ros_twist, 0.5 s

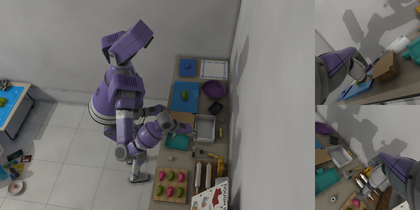R 309 -420 302, 0 0 -100, 100 0 0, 96, tips 15 -12 123, 21 106 124, 4 106 125, -13 107 122. L 279 -81 73, 69 14 -71, -72 9 -68, 13, tips 15 -27 124, 15 -66 125, 6 -44 75, -10 -40 66. Base. Camera 74 -1239 1631, 8 62 -78, 98 -19 -5

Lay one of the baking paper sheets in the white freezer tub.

right_twist: {linear: {x: 0.000, y: 0.000, z: 0.000}, angular: {x: 0.00, y: 0.00, z: 0.00}}
right_gripper: {position: 0.096}
right_thumb: {thumb_x: 0.000, thumb_y: 0.000, thumb_z: 0.000}
right_index: {index_x: 0.000, index_y: 0.000, index_z: 0.000}
right_middle: {middle_x: 0.000, middle_y: 0.000, middle_z: 0.000}
right_ring: {ring_x: 0.000, ring_y: 0.000, ring_z: 0.000}
left_twist: {linear: {x: 0.029, y: -0.009, z: -0.053}, angular: {x: 0.00, y: 0.00, z: 0.00}}
left_gripper: {position: 0.013}
left_thumb: {thumb_x: 0.000, thumb_y: 0.000, thumb_z: 0.000}
left_index: {index_x: 0.000, index_y: 0.000, index_z: 0.000}
left_middle: {middle_x: 0.000, middle_y: 0.000, middle_z: 0.000}
left_ring: {ring_x: 0.000, ring_y: 0.000, ring_z: 0.000}
cmd_vel: {linear: {x: 0.000, y: 0.000}, angular: {z: 0.000}}
